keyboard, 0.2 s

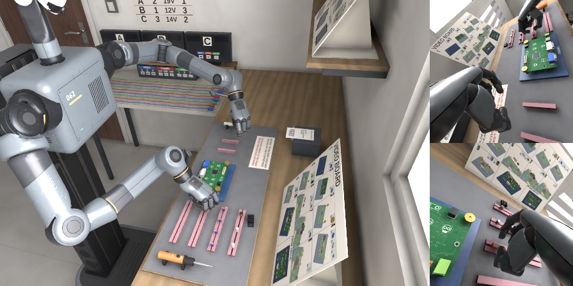R -87 816 697, 0 100 0, 86 0 -51, 5, tips 17 31 108, 25 62 109, 6 44 75, -13 40 67. L 50 740 1024, 0 100 0, -32 0 95, 16, tips 17 -23 108, 26 -69 109, 6 -44 75, -13 -40 66. Base. Camera 1653, -4 61 79, 100 6 0

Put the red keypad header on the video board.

R> f2 L> x1
